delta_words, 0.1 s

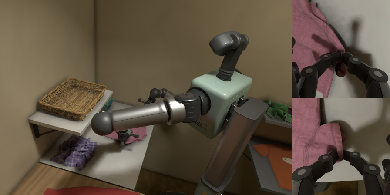R 109 968 1255, -22 97 6, 21 -1 98, 0, tips 0 -12 145, 23 78 145, 0 4 147, -23 78 145. L -18 967 954, 9 93 36, -24 37 -90, 0, tips 0 10 145, 23 -79 145, 0 -7 148, -23 -83 144. Base. Camera 1833, 7 53 84, 99 -13 0

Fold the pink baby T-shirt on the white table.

R right 0 tipaway 0 open 1t500528484i500500500m500458467r500501500 L right 0t500469482i500500500m500545466r500495496 B500500500
